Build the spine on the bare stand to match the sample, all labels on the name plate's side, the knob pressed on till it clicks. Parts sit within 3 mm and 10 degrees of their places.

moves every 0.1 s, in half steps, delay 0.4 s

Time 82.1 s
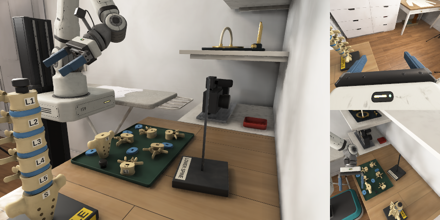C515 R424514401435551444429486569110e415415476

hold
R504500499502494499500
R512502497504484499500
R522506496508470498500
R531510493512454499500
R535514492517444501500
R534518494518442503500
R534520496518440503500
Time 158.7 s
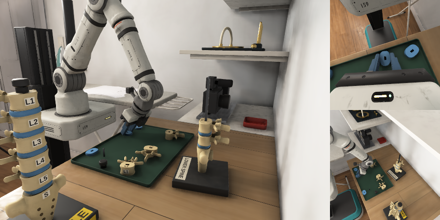C515 R464582453454581537563500578029e448456459

R526448482485542469500
R533454478484548467500
R536458473484554467500
R537460469484556467500
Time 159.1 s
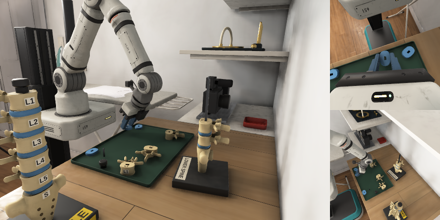C515 R464574453459583538566499575029e442451462

R537458469485556469500
R536460467485556469500
R538460464485556471500
R536460465487556470500
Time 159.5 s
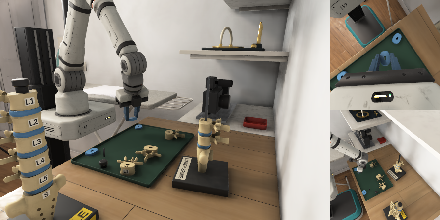C515 R471564449493593536586488549029e426442468

R535460463489558470500
R534458461490558472500
R534458459492558473500
R536458458492558473500
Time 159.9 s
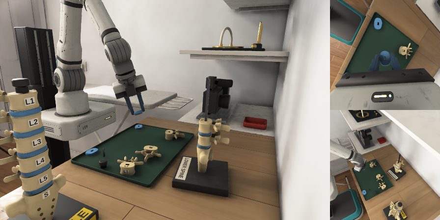C515 R479556441526594521595471513029e414437475

R533458457494560473500
R533458457497560474500
R531458458499560475500
R531458458499558475500
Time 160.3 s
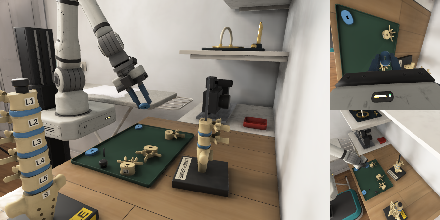C515 R487546432551586495582450472029e406434483

R524466468498548480500
R518474476500536485500
R515476479500528485500
R515478479500528485500
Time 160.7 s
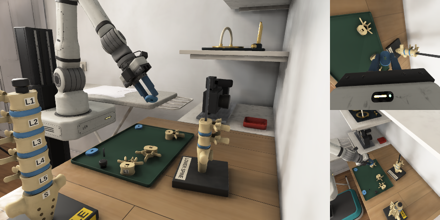C515 R494539424558576472556437446029e405434485

R519474474501538481500
R525466464503550474500
R528462459504556472500
R527462457504558472500
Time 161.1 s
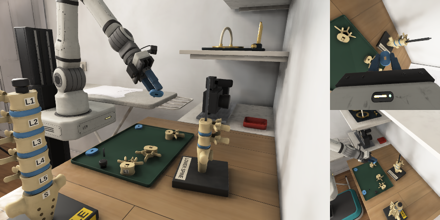C515 R498533418556569455530432433029e406434486

R528464459505560474500
R526466459507560473500
R524468462507558473500
R524470462507558475500
